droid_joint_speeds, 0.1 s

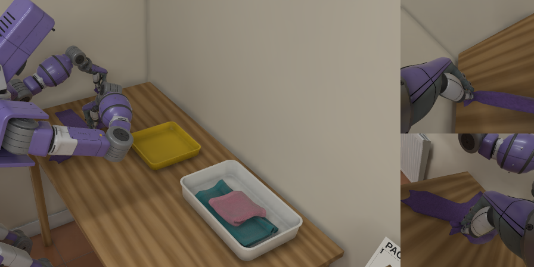R joints 93 20 -70 89 89 -70 -39, 470 69 897, 1 0 -100, -17 99 0, 0, tips 15 38 125, 21 52 126, 2 51 126, -13 48 122. L joints 74 27 -16 73 26 -76 11, 674 310 896, 1 0 -100, -100 -9 -1, 0, tips 15 -40 125, 22 -52 126, 5 -50 125, -13 -47 122. Torso joints 410. Base. Camera -404 -1393 2022, 59 57 -57, 72 -69 5

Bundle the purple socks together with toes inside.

[-0.04, 0.37, 0.11, 0.56, 0.17, -0.16, 0.03, 1.00, 0.000, 0.000, 0.000, 0.000, 0.000, 0.000, 0.000, 0.000, 0.000, 0.000, 0.000, 0.000, -0.43, 0.11, 0.07, 1.06, -0.18, -0.56, 0.57, 1.00, 0.000, 0.000, 0.000, 0.000, 0.000, 0.000, 0.000, 0.000, 0.000, 0.000, 0.000, 0.000, 0.000, 0.000, 0.000, 0.00]
